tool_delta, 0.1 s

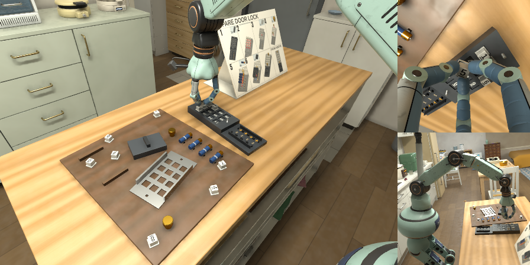R 22 384 640, 0 100 0, 50 0 86, 15, tips 0 -15 146, 13 8 146, -14 8 146. Base. Camera 467, 3 63 78, 100 -4 0

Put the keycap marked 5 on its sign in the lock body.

R488529506500500536485t500504498i493496497m506497497 B500500500
